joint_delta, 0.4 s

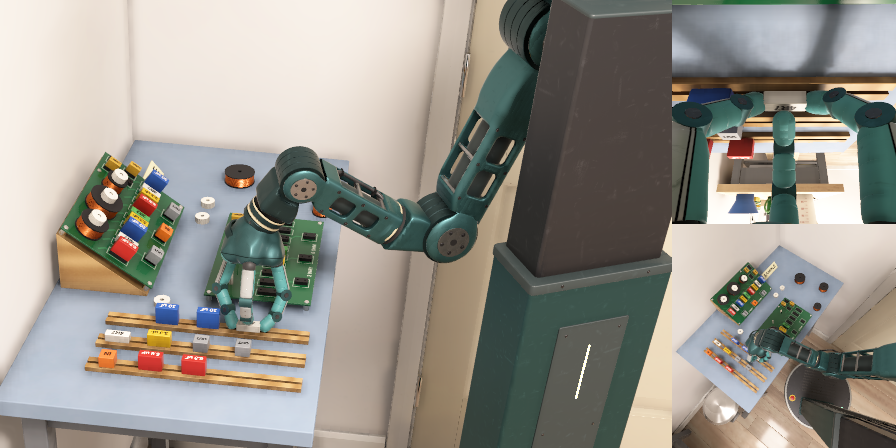R joints -86 14 110 -10 -91 -124, 69 434 29, -38 17 -91, -78 -60 21, 21, tips 0 -26 152, 24 14 152, 3 -2 140. Torso joints 678. Base. Camera -1089 795 949, 79 -33 -52, -35 -93 7

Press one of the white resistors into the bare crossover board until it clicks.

R500507512500482497490t500510496i487493495m487508507
